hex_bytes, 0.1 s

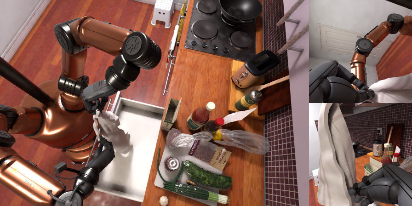R -151 621 103, -28 57 77, 93 -4 36, 0, tips 12 45 103, 21 40 105, 3 38 104, -11 39 102. L -137 464 157, -13 87 -47, 96 23 17, 0, tips 17 -32 105, 14 -44 106, 5 -38 53, -9 -36 47. Camera 1833, 5 93 37, 100 -6 0

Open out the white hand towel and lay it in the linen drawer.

7C98047DF800800800FFF7F372883981089A8297F68AC8277F388780D800800800800800800FF5800800800800800800800800800800800800
